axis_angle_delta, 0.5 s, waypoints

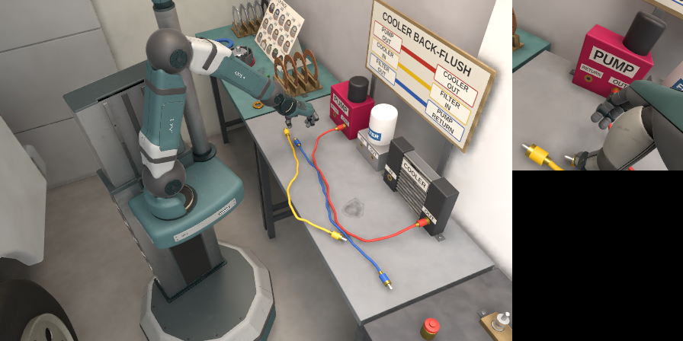R 36 500 852, -30 8 -95, 42 91 -5, 46, tips 15 17 124, 21 77 125, 4 77 125. Base. Camera 832 -183 1696, -60 37 -71, 60 79 -10

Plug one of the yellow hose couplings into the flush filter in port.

position: -1.8 -1.1 -0.3; rotation: 0.27 -0.53 0.81 16.0; gripper: 4.5; thumb: 0.0 0.0 0.0; index: 0.0 0.0 0.0; middle: 0.0 0.0 0.0
